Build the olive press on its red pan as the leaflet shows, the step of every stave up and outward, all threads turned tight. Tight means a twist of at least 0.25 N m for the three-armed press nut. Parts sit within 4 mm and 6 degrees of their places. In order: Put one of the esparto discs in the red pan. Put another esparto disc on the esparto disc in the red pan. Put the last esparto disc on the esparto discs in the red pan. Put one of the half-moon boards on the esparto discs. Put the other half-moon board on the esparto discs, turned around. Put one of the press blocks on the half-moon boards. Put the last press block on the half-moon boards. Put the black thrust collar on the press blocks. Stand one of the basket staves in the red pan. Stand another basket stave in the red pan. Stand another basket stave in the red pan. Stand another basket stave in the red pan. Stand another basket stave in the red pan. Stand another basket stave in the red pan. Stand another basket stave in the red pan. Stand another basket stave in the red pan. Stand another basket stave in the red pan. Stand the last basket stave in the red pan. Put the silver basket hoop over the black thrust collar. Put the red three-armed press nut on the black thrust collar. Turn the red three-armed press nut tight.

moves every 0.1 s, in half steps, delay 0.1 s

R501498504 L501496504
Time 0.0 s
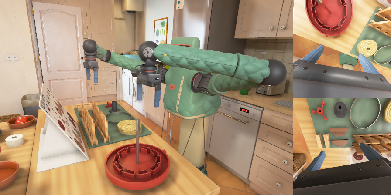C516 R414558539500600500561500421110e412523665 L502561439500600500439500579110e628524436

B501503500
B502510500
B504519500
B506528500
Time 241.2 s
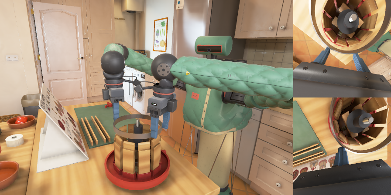C516 R472573413503600498534497406000e460512542 L512573389497600502553500585072e639529370

R509506502 L498506509
hold
hold
hold
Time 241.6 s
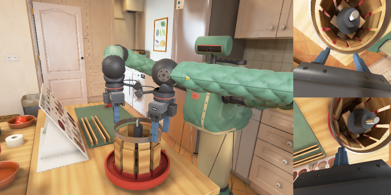C516 R472574414503600498534497406000e459513542 L512575389496600502553500585072e639530370

R506498499 L494498508
R506502501 L494500508
R507510503 L496508509
R507518503 L496516509
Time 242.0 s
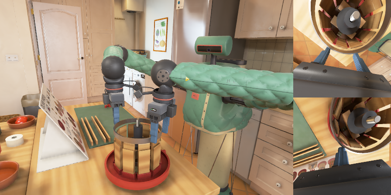C516 R472576414503600498534497406000e459513542 L512576389497600502553500585072e639530370

R508524500 L496522507
R508524500 L496522507
R508518500 L496516507
R508508500 L496508507
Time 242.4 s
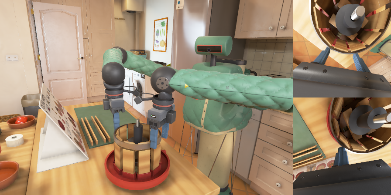C516 R472582414503600498534497406000e458516542 L512582389497600502553500585072e639533369

R508500500
hold
hold
R504496501 L497500505500500502504
R502496501 L501500504
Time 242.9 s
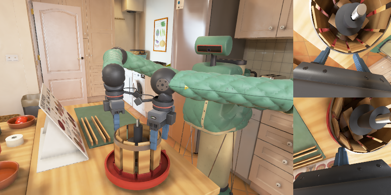C516 R472582414503600498534497406000e457516542 L512582389497600502553500585072e639533369

R497496505 L506498501
R490496511 L511498495
R485496514 L515496492
R485496514 L517496494e506504499
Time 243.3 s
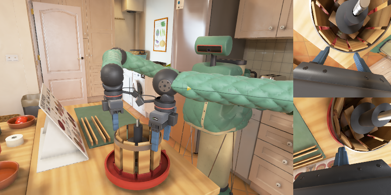C516 R470582415504600497534496406000e456517544 L514582388496600503553500585076e641534369

R485498514 L517496494e506502499
R486498511 L515496494
R490496509 L512498497
R494496508 L508498498
